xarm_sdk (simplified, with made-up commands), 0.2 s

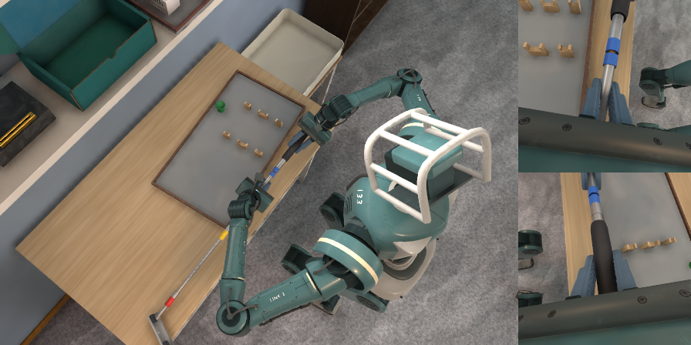R 389 -57 138, 27 66 -70, 91 7 41, 24. L 389 102 106, 11 -75 -66, -99 -2 -14, 12. Base. Camera 149 535 1420, 20 -32 -93, -78 -62 5
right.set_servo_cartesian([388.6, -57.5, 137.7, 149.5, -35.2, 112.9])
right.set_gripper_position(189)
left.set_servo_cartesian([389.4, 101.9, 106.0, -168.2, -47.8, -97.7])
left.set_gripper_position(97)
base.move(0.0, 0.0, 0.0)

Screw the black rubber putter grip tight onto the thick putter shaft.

right.set_servo_cartesian([388.3, -55.3, 137.7, 149.5, -35.2, 112.9])
right.set_gripper_position(266)
left.set_servo_cartesian([389.0, 100.9, 106.0, -168.1, -47.8, -98.3])
left.set_gripper_position(0)
base.move(-0.3, 0.2, 0.0)
